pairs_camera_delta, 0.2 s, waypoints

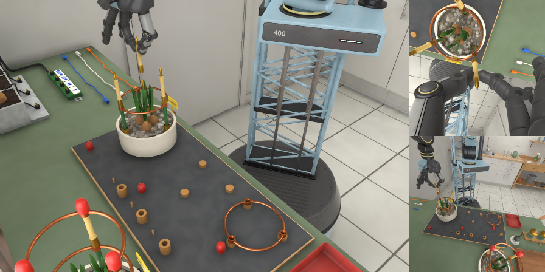R -183 -250 944, -2 76 64, -77 -42 48, 3, tips 0 -16 175, 30 99 175, 0 11 177, -30 100 174. Camera 684, -1 -78 -62

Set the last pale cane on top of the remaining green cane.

position x=+1 y=+7 z=+6 rotation rx=-0.1 ry=-0.6 rz=+0.1 grip=-3 thumb thumb_x=+0 thumb_y=+17 thumb_z=-7 index index_x=+0 index_y=+0 index_z=+0 middle middle_x=+0 middle_y=-26 middle_z=-14 ring ring_x=+0 ring_y=+0 ring_z=+0
